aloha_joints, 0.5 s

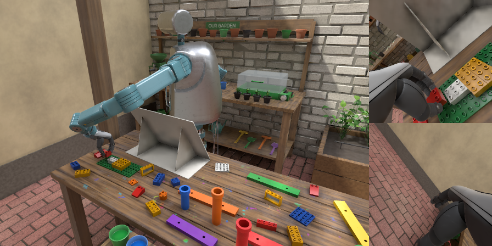R joints -49 19 92 121 86 -84 -28, 98 -580 216, 0 0 -100, 97 -26 0, 96, tips 15 -12 123, 21 106 124, 4 106 125. L joints 76 55 -95 70 123 -77 -115, 436 348 56, 0 0 -100, 48 88 0, 25, tips 16 -27 124, 24 -67 125, 6 -67 125. Torso joints 290. Base. Camera -31 1360 654, 7 -92 -40, -100 -6 -2
[1.328, 0.967, -1.651, 1.215, 2.143, -1.344, -2.015, 0.26, 0.016, -0.027, 0.124, 0.024, -0.067, 0.125, 0.006, -0.067, 0.125, -0.858, 0.326, 1.607, 2.108, 1.501, -1.458, -0.492, 1.00, 0.015, -0.012, 0.123, 0.021, 0.106, 0.124, 0.004, 0.106, 0.125, 0.290, 0.000, 0.000, 0.000]

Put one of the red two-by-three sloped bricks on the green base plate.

[1.313, 0.936, -1.648, 1.156, 2.152, -1.371, -2.054, 0.11, 0.019, -0.063, 0.108, 0.021, -0.048, 0.118, 0.005, -0.048, 0.117, -0.858, 0.325, 1.607, 2.108, 1.501, -1.458, -0.492, 1.00, 0.015, -0.012, 0.123, 0.021, 0.106, 0.124, 0.004, 0.106, 0.125, 0.290, 0.000, 0.000, 0.000]
